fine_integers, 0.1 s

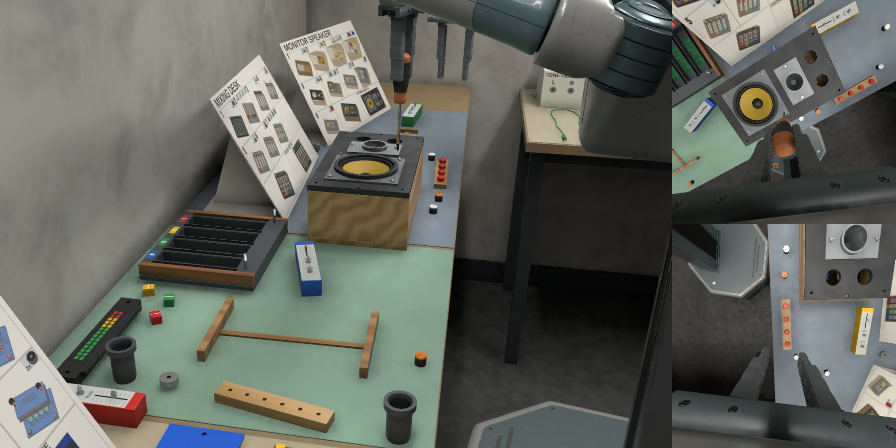R 444 -382 1033, 0 0 -100, 100 0 0, 46. L 489 -88 1095, 0 0 -100, -20 -98 0, 29. Base. Camera 97 1354 1451, 31 -85 -42, -94 -35 1
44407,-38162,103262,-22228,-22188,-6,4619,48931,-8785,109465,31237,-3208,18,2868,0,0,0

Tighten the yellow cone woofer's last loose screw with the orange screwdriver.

44361,-38164,103252,-22228,-22184,-13,4619,50190,-8576,110583,30996,5124,13,0,-14,6,3
